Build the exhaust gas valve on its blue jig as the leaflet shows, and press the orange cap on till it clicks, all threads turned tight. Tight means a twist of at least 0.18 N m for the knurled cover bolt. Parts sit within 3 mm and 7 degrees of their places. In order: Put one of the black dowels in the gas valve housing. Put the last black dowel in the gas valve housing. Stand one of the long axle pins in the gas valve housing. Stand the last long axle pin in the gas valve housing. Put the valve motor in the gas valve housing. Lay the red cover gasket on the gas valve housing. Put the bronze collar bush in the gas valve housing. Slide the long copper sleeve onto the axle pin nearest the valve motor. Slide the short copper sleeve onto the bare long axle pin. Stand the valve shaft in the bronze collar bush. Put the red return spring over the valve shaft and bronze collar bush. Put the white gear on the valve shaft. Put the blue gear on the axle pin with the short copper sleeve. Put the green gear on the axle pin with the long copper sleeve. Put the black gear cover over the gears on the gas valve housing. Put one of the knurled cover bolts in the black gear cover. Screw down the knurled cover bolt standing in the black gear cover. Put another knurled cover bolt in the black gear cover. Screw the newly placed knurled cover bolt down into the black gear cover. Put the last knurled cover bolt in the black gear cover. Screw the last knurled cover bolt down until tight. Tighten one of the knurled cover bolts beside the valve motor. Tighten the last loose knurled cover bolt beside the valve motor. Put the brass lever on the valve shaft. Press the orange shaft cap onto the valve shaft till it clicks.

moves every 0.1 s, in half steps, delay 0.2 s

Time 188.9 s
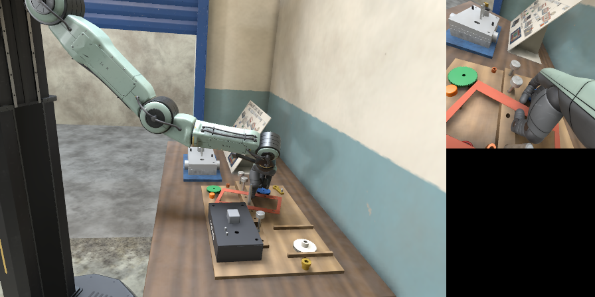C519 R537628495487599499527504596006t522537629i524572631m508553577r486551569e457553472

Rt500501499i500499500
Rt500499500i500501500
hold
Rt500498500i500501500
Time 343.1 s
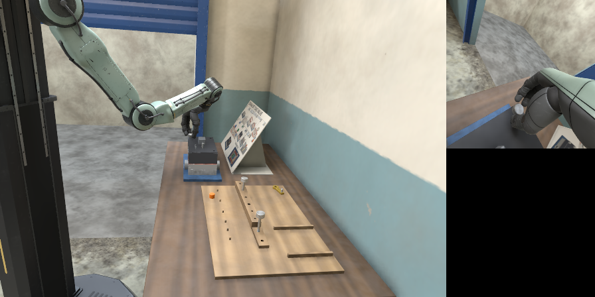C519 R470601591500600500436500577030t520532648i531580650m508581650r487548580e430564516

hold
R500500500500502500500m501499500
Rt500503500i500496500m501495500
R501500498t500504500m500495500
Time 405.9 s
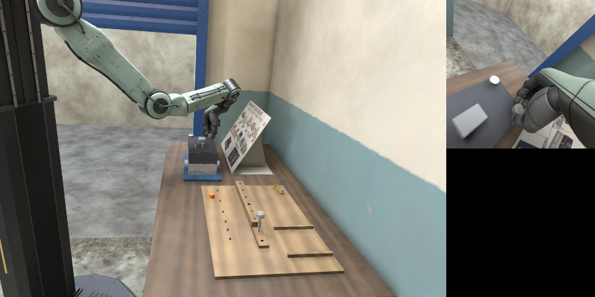C519 R494601594500600500454500589021t519535648i531574650m508575650r487548579e443554520

R500500500500510500500t500506499i499497499m500498499r500500499
R501500498500536500500t501513497i499494498m500495498r500500497
R501500498500564500500t502517496i498492497m499493497r500500496
R498500499500576500500t502513496r500500496
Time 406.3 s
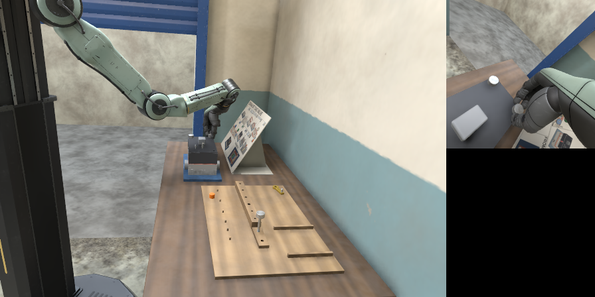C519 R494601594500600500458500591019t519535648i531572650m508573650r487548579e442555519

R500500500501576498500t502514496i498492497r500500497
R500500500501574498500r500500497
R500498500500572500500r500501497
R500498500498570499500r500501497
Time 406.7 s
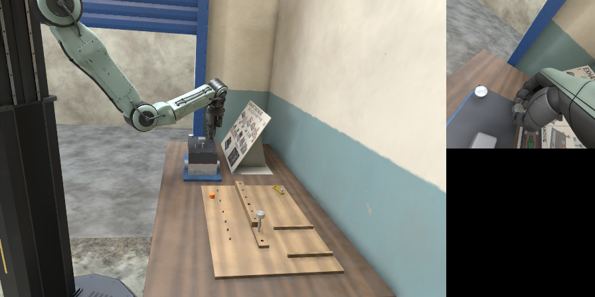C519 R494601594500600500509500600016t519537648i531572650m507572649r487548574e431566513

R500498500499568497500r500501497
R500498500501568498500
R500498500500568500500r500501498
R500500500498570499500
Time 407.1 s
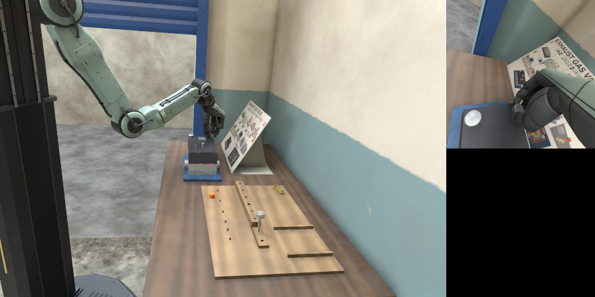C519 R494601594500600500559500581016t519537648i531572650m507572649r487549570e421571511

R500500500498570499500r500501498
R500498500498570499500
R500498500498572499500
R500500500500576500500
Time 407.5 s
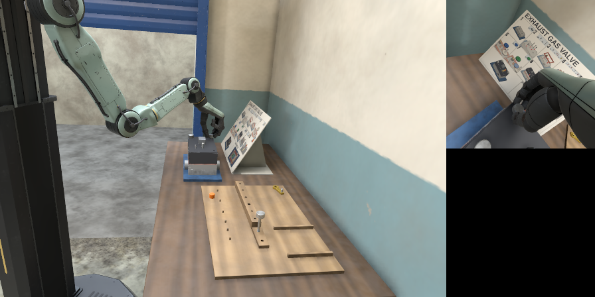C519 R494601594500600500592500540016t519537648i531572650m507572649r487551568e416571515

R500498500500578500500
R500498500498578499500
R500500500497578501500
R500498500499576502500
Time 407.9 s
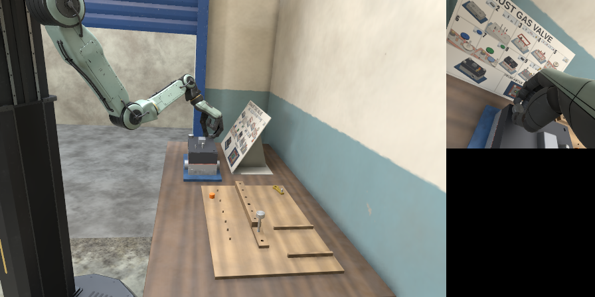C519 R494601594500600501599500483016t519537648i531572650m507572649r487551567e417566525

R500498500499572502500
R500498500500564500500
R500498500500538500500
R500498500499512502500
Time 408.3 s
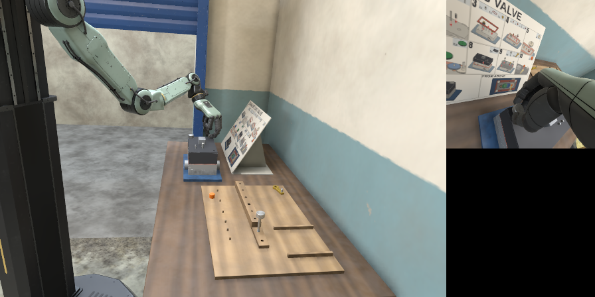C519 R494601594500600500574500432016t518537648i531572650m507572649r487551567e423554539

R500498500499502502500
hold
hold
hold
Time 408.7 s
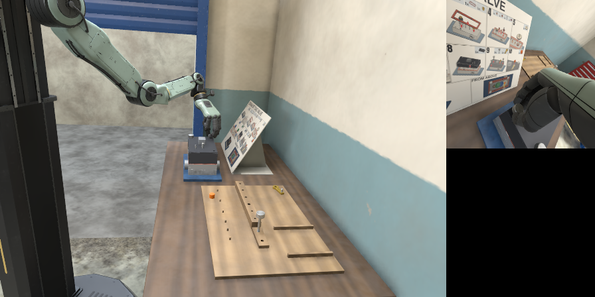C519 R494601594500600500561500421016t518537648i531572650m507572649r487551567e426548543

hold
R498496499
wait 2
Rt501507498i499496499m500497499
R498496499500498500500t500499500i500499500m500499500
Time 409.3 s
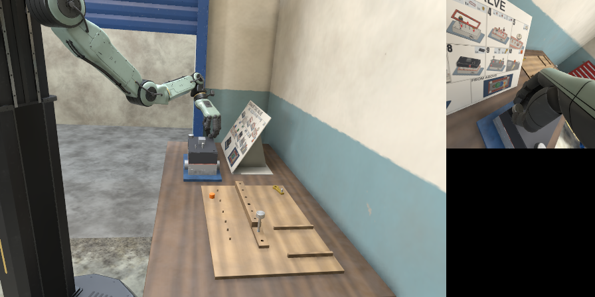C519 R494601594500600500561500421016t519537648i531572650m507572649r487551567e426549543

R500496500500494500500i500501500m500501500
R500498500500488500500
R498500499500464500500t500499500i500501500m500501500
R498500499500442500500i500501500m500501500
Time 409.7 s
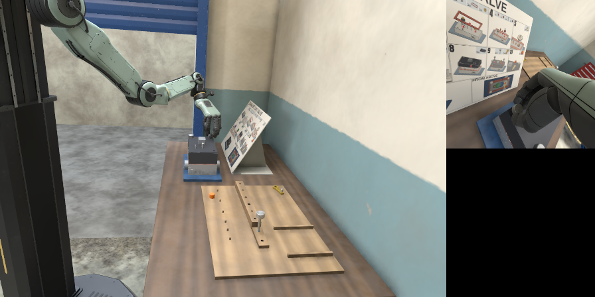C519 R494600594500600500563500423019t519535648i531573650m507573650r487551567e425549543

R498500499500430500500t500495500i500505500m500505500r500500501
R500500500500424500500i500508499m500508499r500498506
R500502500502422501500t501498500i500506500m501506500r500497508
R501502498503422499500i500502500r500498508
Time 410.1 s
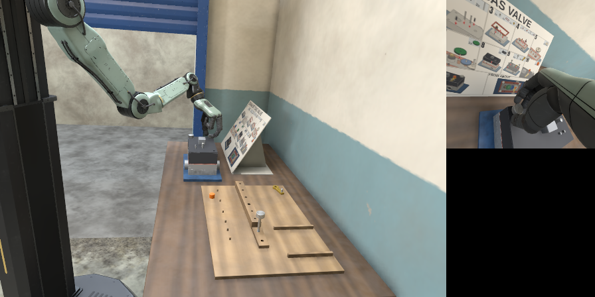C519 R494600594500600499591500458025t518532648i531577650m507577650r487551568e420559534

R499500497503422499500r500500506
R499500497500424500500
R501500498500428500500r500500502
R500502500502430501500
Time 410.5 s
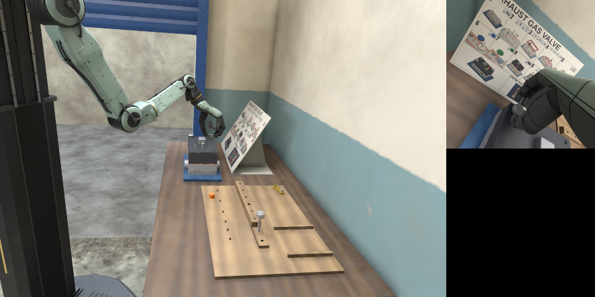C519 R494600594500600499599500516030t519532648i531581650m508581650r487548578e416569521

R500502500502430501500r500500501
R501502498502432501500
R501500498503432502500
R503500499503432502500
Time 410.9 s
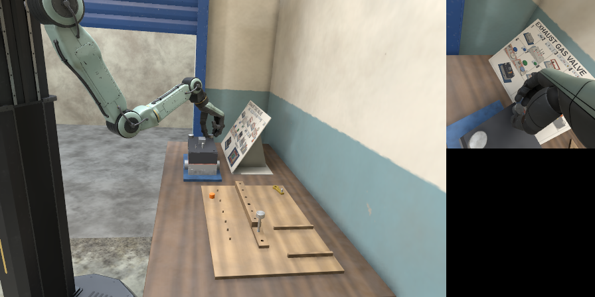C519 R493600594501600499577500564030t519532648i531580650m508581650r487548579e417572513

R503500499501430503500
R501500498499428502500
R500500500501426503500
R500500500501424503500
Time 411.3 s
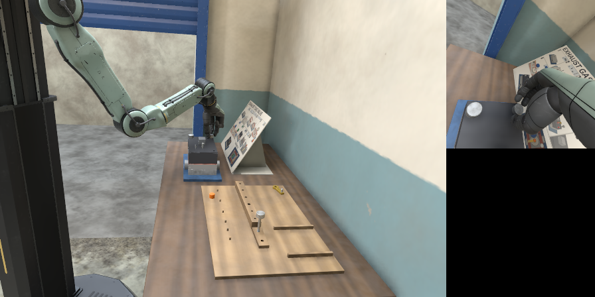C519 R494600594501600499533500594030t519532648i531580650m508581650r487548580e424570511

R501500498501422503500
R501500498501422503500
R500498500499434502500
R500498500498464503500
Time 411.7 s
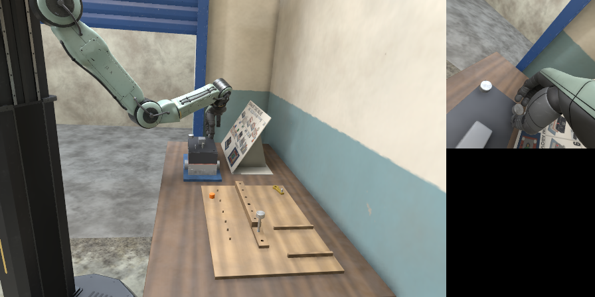C519 R494601594501600500476500597030t519532648i531580650m508581650r487548580e435562515

hold
hold
hold
hold
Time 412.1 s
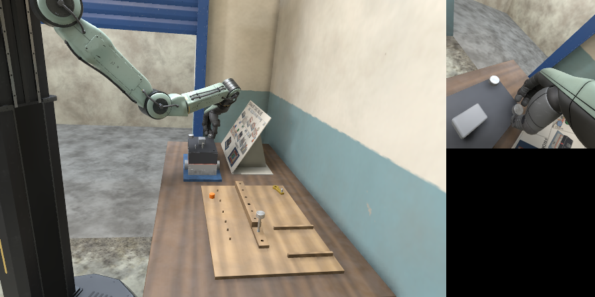C519 R494601594500600500454500589030t519532648i531580650m508581650r487548580e443554520

hold
hold
R501500498
hold
hold
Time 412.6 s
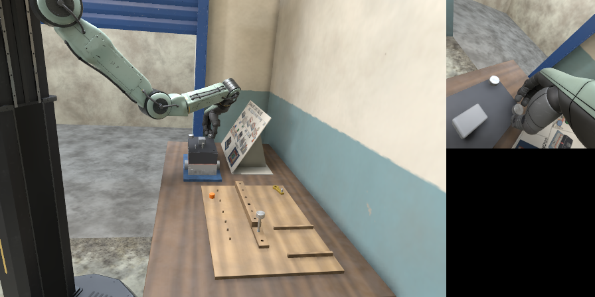C519 R494601594500600500454500589030t519532648i531580650m508581650r487548580e443554520

hold
Rt500501500i500497500m500497500
Rt500504500i500495500m500495500
R500500500501502498500i500495500m500495500
Ri500495500m500495500
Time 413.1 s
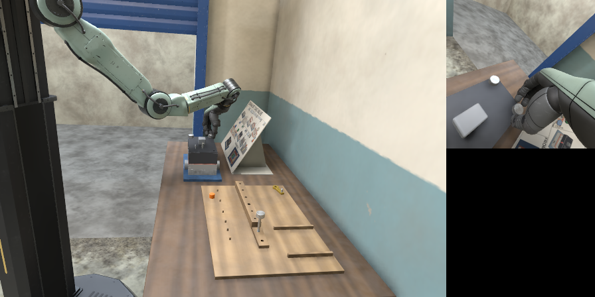C519 R494601594500600500454500589028t519532648i531579650m508580650r487548580e443554520

R500500500500502500500t500503500i500495500m500495500
Ri500495500m500495500
R500500500500504500500t500499500i500499500m500499500
R500500500500510500500t501505499i499497499m500498499r500500499
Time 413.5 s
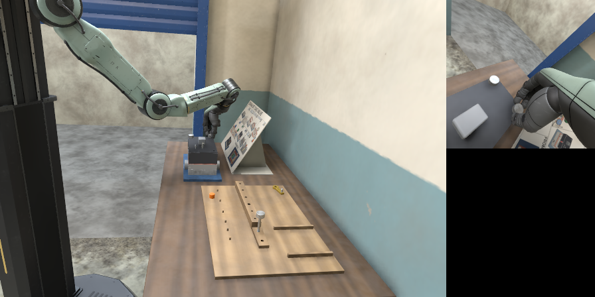C519 R494601594500600500456500590019t519536648i531573650m508574650r487548580e443555519

R500500500500536500500t501512497i499495498m499495497r500500496
R500500500500564500500t502516495i499493497m499493496
R498500499500576500500m499494497r500500496
R498500499501576498500t502515496i498491497m500494498r500500497
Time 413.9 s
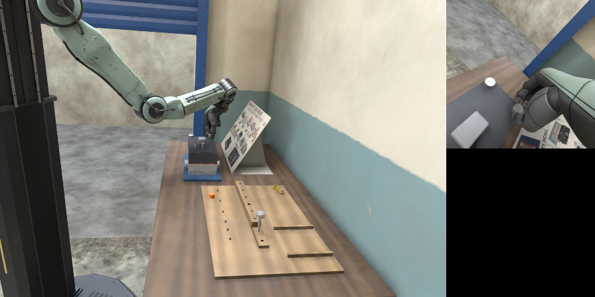C519 R494601594500600500474500597016t519537648i531572650m508572649r487549577e440558518

R497500501501574498500m500493498r500500497
R499500502500572500500r500501497
R499500502500570500500r500501497
R498500499501568498500
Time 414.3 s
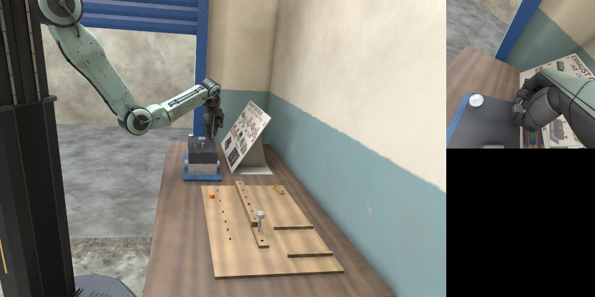C519 R494601594500600500531500595015t519537648i531572650m508572649r487549573e427568512

R498500499499568497500r500501497
R499500502498568499500
R499500502500570500500
R500500500500570500500t503515496r500502499
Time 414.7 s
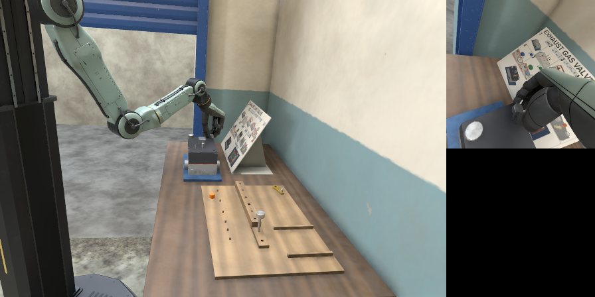C519 R494601594500600500574500567015t519537648i531572650m508572649r487550569e418572511

R499500502498570499500
R499500502497572501500
R499500502497576501500
R499500502497578501500
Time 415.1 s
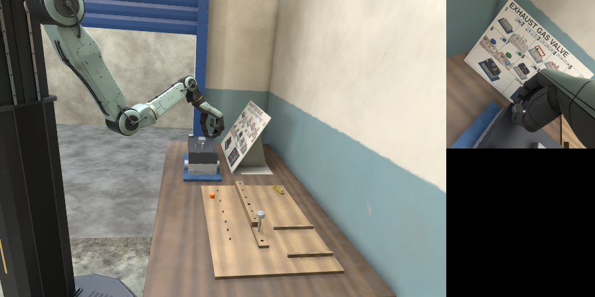C519 R494601594500600501598500519015t519537648i531572650m508572649r487552568e415571517

R499500502498578499500
R499500502500578500500
R500500500499576502500
R500500500499572502500
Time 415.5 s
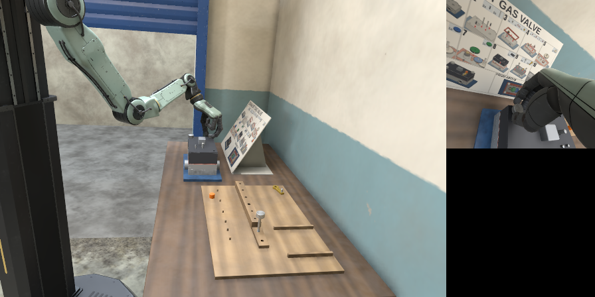C519 R494601594501600501592500462015t519537648i531572650m508572649r487552568e418564529

R499500502497566501500
R500500500497540501500
R500500500
hold
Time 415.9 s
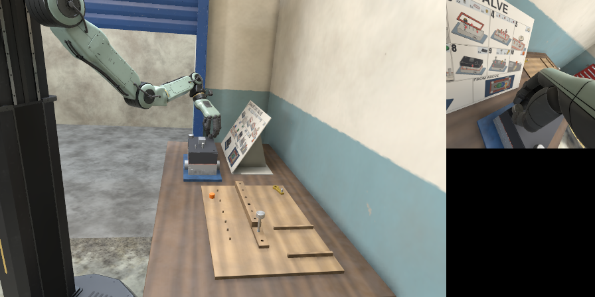C519 R494601594501600500562499421015t518537648i531571650m508572649r487552568e424551542

R500500500501500503500
hold
hold
R500500500500498500500t503512497i499494498m500495498
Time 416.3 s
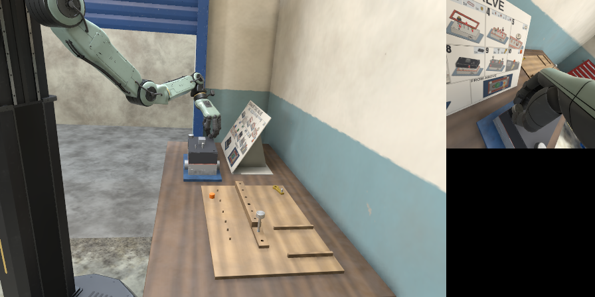C519 R494601594500600500560500420015t519537648i531571650m508572649r487552568e426548543

Rt501504499i500498499m500498499
R500500500500494500500t500499500i500501500m500501500
R500500500500488500500
R500500500500466500500t500499500i500501500m500501500
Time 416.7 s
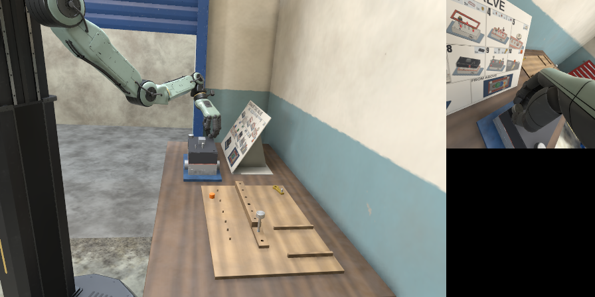C519 R494601594500600500561500421017t519537648i531572650m508572649r487552568e426549543

R500500500500444500500i500501500m500501500
R498500499500432500500t500497500i500503500m500503500
R498500499500426500500t500494500i500506500m500508500r500498503
R500502500501422498500t500496500i500506500r500497507
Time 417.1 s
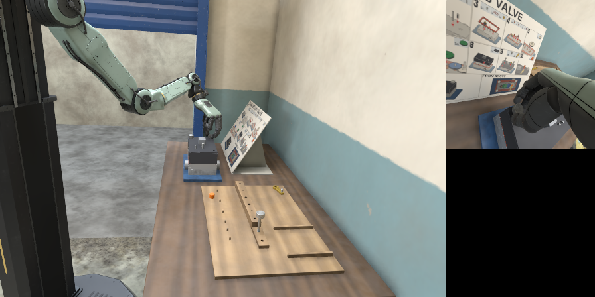C519 R494601594500600500583500444020t519535648i531574650m508574650r487552568e422556537

R501502498501422498500t501499500m500504500r500497508
R501500498500424500500r500499507
R500500500502424501500r500499505
R500500500502426501500
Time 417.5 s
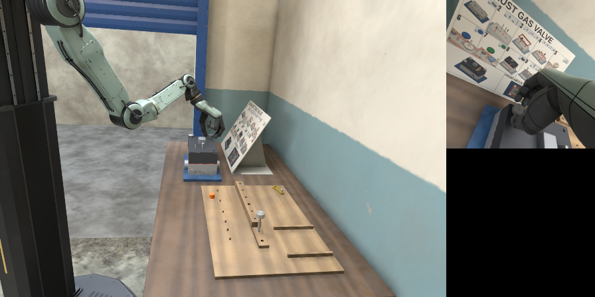C519 R494601594500600499600500499031t519531648i531580650m508581650r487549575e416567524

R501502498502430501500
R501502498502430501500
R501500498502432501500
R500500500502432501500
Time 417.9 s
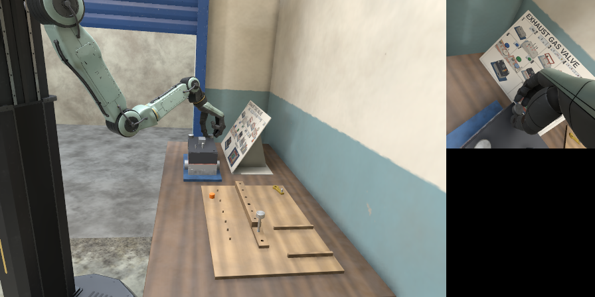C519 R494601594500600499585500552031t519531648i531580650m508581650r487548579e416571515

R500500500502430501500
R501500498501430503500
R503500499501430503500
R502500501501428503500
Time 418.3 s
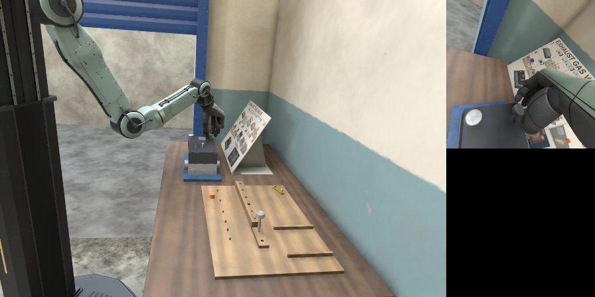C519 R494601594501600499547500588031t519531648i531580650m508581650r487548579e421571511

R500500500501426503500
R500500500501426503500
R501500498501422503500
R500498500500428504500
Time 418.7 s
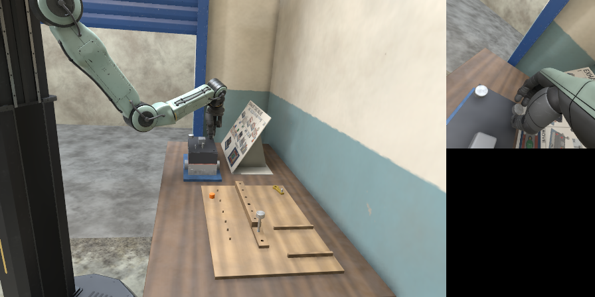C519 R494601594502600500494500600031t519531648i531580650m508581650r487548579e432565513

R500496500498458503500
R498496499499486502500
hold
R499498497
